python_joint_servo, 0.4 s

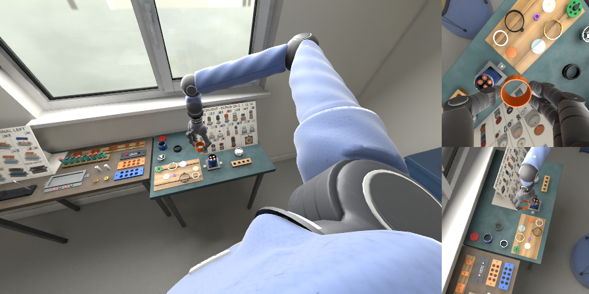R joints 101 49 -113 112 -74 0 132, 697 -300 140, 1 0 -100, 94 35 1, 49, tips 0 -37 177, 15 35 178, -15 35 178. Torso joints 669. Head -35 46. Camera 123 -52 766, 57 -39 -72, -57 -82 0
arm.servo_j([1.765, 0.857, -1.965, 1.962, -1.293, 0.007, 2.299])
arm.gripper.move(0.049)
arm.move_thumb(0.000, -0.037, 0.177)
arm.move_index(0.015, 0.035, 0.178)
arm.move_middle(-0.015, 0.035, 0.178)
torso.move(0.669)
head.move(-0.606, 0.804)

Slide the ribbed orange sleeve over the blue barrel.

arm.servo_j([1.829, 0.962, -2.065, 2.116, -1.261, -0.024, 2.083])
arm.gripper.move(0.034)
arm.move_thumb(0.000, -0.028, 0.175)
arm.move_index(0.015, 0.029, 0.176)
arm.move_middle(-0.015, 0.028, 0.177)
torso.move(0.672)
head.move(-0.604, 0.803)
